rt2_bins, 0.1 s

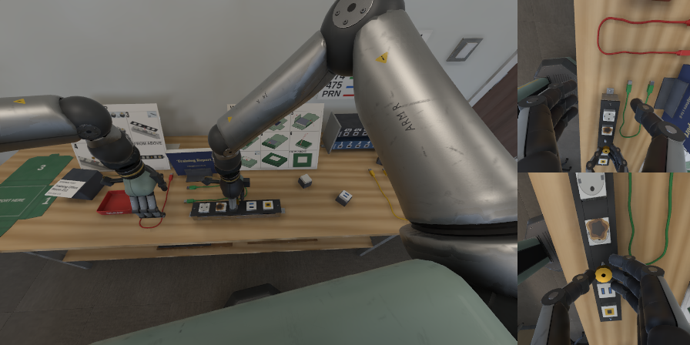R 466 0 870, 0 0 -100, 98 -21 0, 22, tips 0 -21 145, 23 17 146, 0 18 147, -23 17 146. L 479 240 940, 0 0 -100, 99 -16 0, 80, tips 0 50 145, 23 -48 147, 0 -48 147, -23 -48 147. Base. Head -12 50. Camera 130 -14 1427, 62 -13 -77, -21 -98 0

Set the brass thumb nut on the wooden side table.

0 130 121 132 127 128 112 242 128 128 128 128 128 128 128 128 128 128 128 128 128 121 127 128 128 128 94 128 128 128 128 128 128 128 128 128 128 128 128 128 128 128 128 128
